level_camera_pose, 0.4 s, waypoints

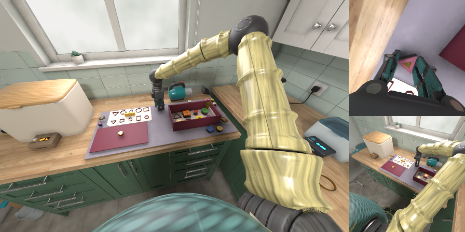R -110 535 697, 0 100 0, 46 0 -89, 42. Base. Head -20 42. Camera 581, 0 67 74, 100 0 0
R472634424500600500546500411042 B500500500 E500500

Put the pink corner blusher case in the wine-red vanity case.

R472634424500600500546500411025
